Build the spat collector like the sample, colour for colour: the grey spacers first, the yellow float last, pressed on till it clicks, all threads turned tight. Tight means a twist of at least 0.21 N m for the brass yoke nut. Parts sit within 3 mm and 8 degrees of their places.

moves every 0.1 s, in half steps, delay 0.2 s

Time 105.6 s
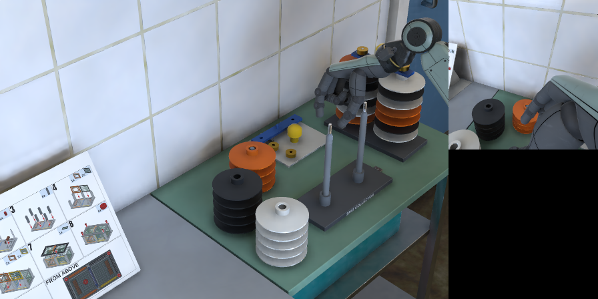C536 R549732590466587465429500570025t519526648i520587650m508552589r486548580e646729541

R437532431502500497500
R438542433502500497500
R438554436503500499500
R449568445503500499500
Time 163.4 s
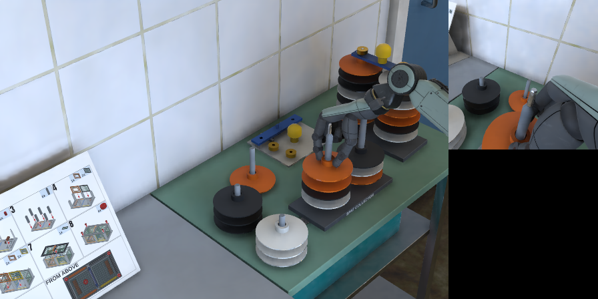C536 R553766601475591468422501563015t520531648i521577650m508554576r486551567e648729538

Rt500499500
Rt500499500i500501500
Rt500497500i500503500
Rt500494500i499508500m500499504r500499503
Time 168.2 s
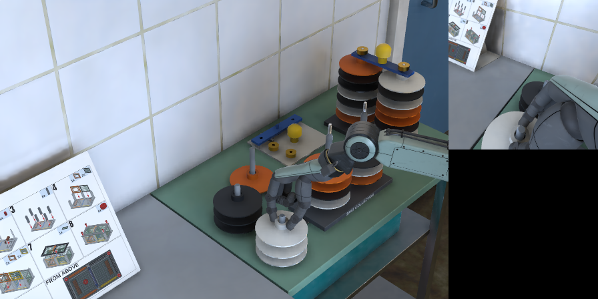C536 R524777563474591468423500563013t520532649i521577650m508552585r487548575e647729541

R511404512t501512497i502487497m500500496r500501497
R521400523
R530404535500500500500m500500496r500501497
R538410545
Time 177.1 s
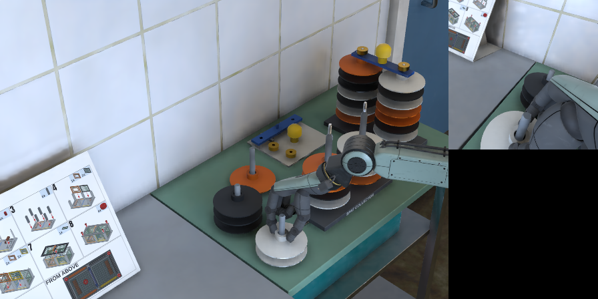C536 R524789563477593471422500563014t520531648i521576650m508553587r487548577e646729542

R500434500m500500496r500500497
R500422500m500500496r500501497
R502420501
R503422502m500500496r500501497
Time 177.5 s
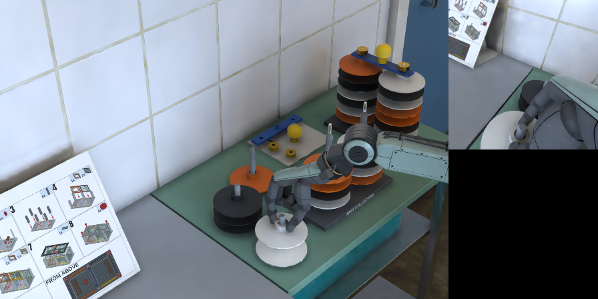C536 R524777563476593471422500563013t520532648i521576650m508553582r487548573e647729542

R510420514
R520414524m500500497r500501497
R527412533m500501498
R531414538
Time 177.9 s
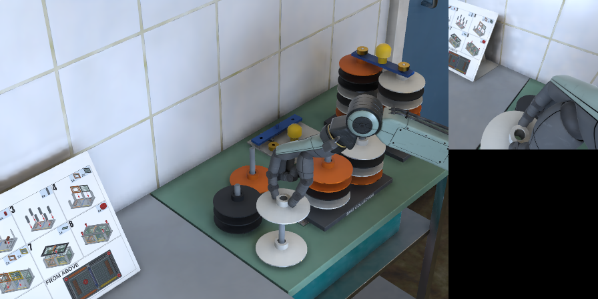C536 R526759565476593471422500563013t520532648i521576650m508553578r487550570e645729542

R534418540m500501499r500501499
R536420544
R539424550
R544434558
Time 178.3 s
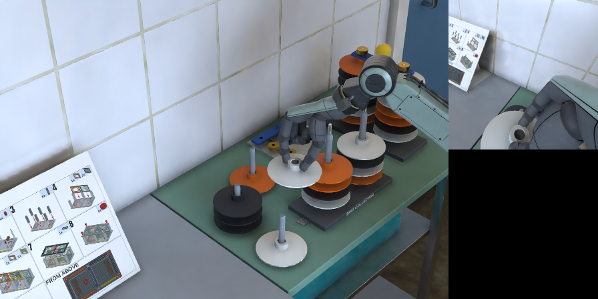C536 R533740573476593471422500563014t520532648i521576650m508554576r487551568e642729544

R548450567
R551470574
R551494577
R549514573
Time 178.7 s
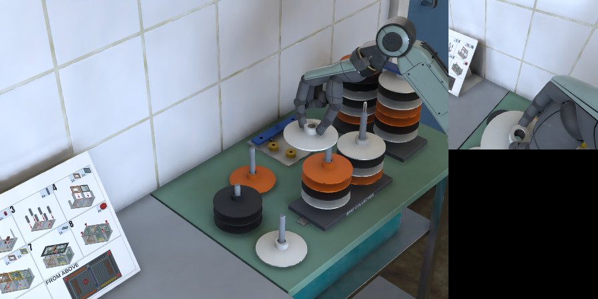C536 R543727586476593471422500563014t520532648i521576650m508554576r487551568e637729548

R537526554
R522528533
R509518515
hold
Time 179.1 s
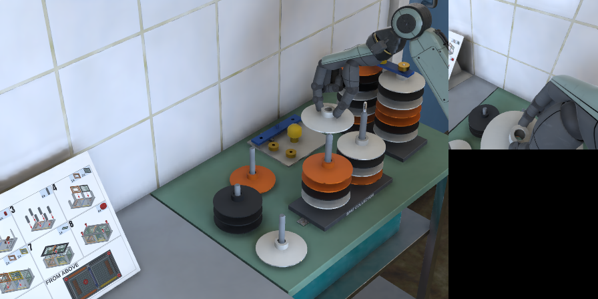C536 R552730600476593470422500563014t520532648i521576650m508554576r487551568e639729549

hold
hold
R502514501
R502530501
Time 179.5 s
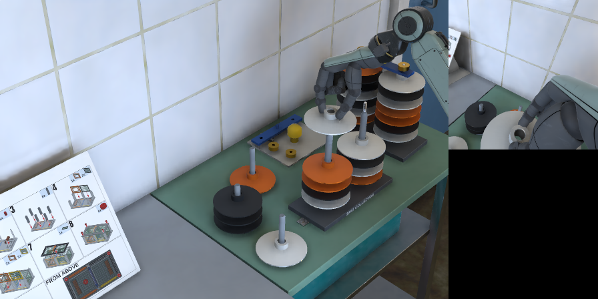C536 R553732601477593471422500563014t520532648i521576650m508554576r487551568e639729548

R500536500
R500540500
R500546500
R500554500
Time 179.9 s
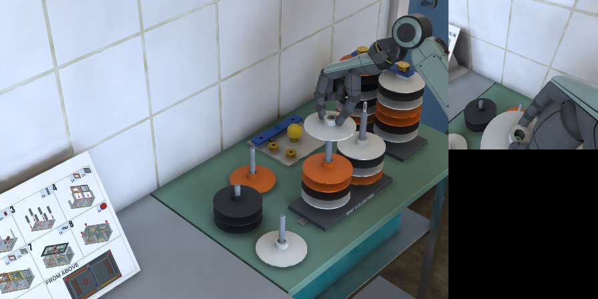C536 R553738601477593471422500563014t520532648i521576650m508554576r487551568e642729545

R500568500
R500576500
R501562498
R500542500t500509498i501491498
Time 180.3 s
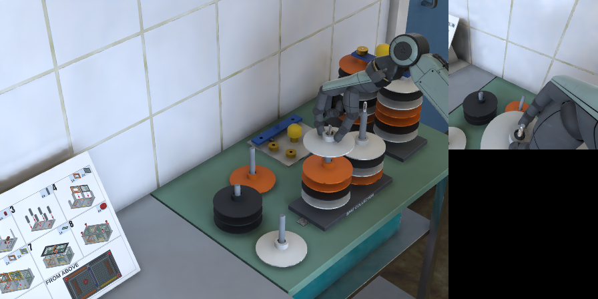C536 R553752601477593470422501563014t520532648i521576650m508554576r487551568e646729540

R500524500t500503499i500497499
Rt500499500i500501500
R500500500
Rt500499500i500501500
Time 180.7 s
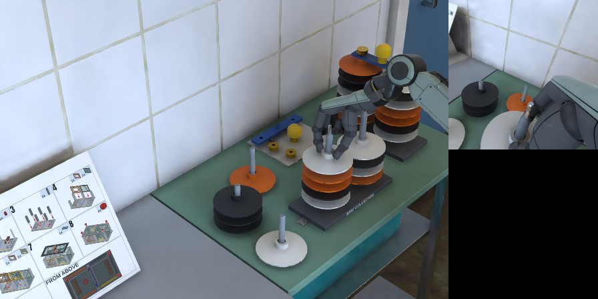C536 R553760601477593471422500563015t520531648i521577650m508554576r487551568e647729539

Rt500499500
Rt500497500i500503500
Rt500494500i499508500m500499504r500499503
Rm500500507r500498507
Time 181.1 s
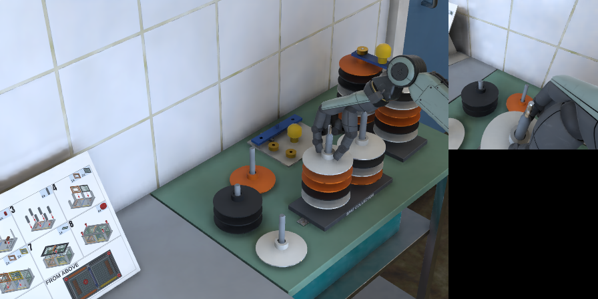C536 R553760601477593471422500563018t520530648i521579650m508554576r487551568e647729539

Rt500497500m500500507r500497508
R500496500m500500507r500498508
R500476500t500501500m500500503
R500452500m500500503r500500503
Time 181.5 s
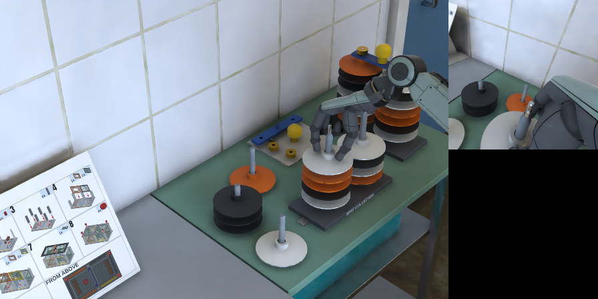C536 R553760601477593471422500563026t520525648i520587650m508553584r487548576e647729539

R498428496m499500503
R493416493r500500501
R484428488
R474450481497500501500m500500502
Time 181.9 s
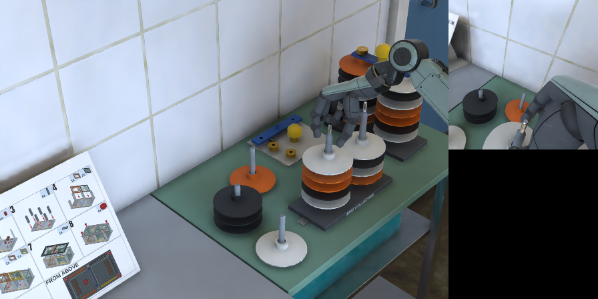C536 R552745600476593471422500563025t520526648i520587650m508553588r487548579e644729542

R460476477
R446498474
R430520473500500500500m500500501
R419534476
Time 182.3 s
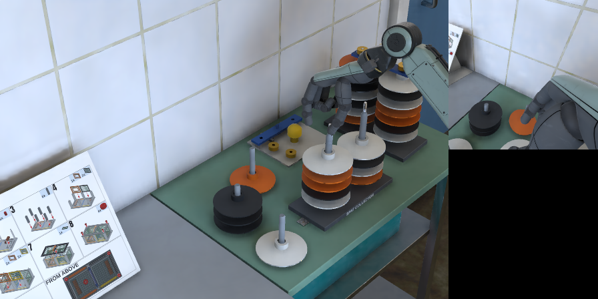C536 R544739595476593471423500563025t520526648i520587650m508553589r487548579e640729546

R416540481
R414544487
R414546491
R414548494
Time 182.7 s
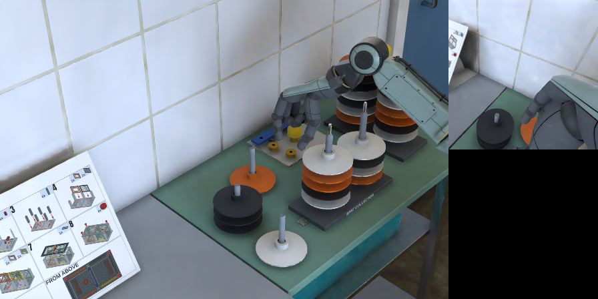C536 R525748591477593470422501563025t520526648i520587650m508552590r487548579e632728550

R418554499
R423560502
R435568502
R448572503
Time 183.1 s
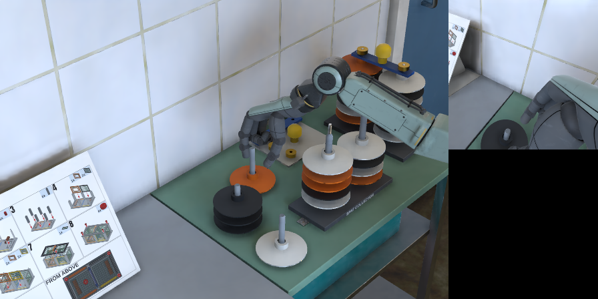C536 R507760590477593470422501563025t520526648i520587650m508552590r487548579e621726554

R470564503
R489550503
R499528502
hold
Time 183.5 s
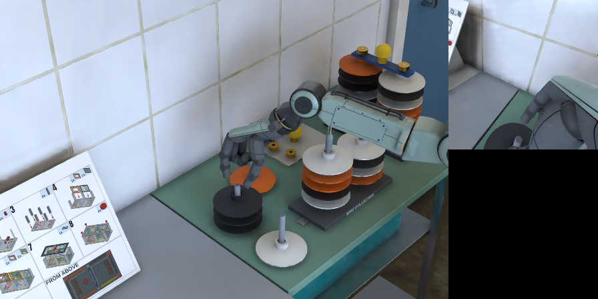C536 R499773590477593470422501563025t520526648i520587650m508552590r487548579e616725555

hold
hold
R499518502
R500534504i500498500
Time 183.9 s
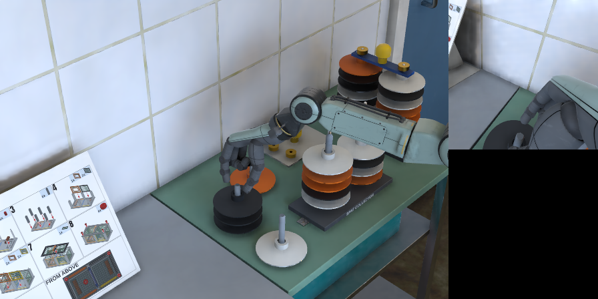C536 R499775590476593471423500563025t520526648i520587650m508552590r487548579e617725555

R501534503t499504500i500495500
R500528500
R500518500i500495500
R500508500t500503500i500495500
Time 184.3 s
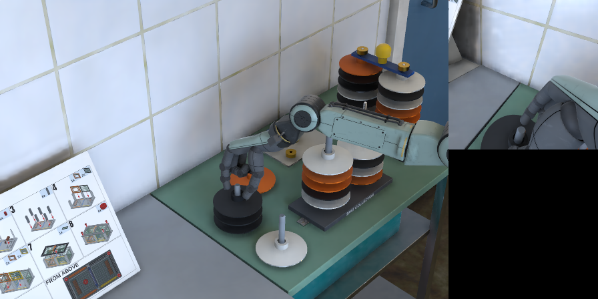C536 R499782591476593470423500563020t519528648i520584650m508552590r487548579e616725556

Rt500503500i500495500
Rt500503500i500495500
Rt500503500i501494500
Rt500501500i500497499
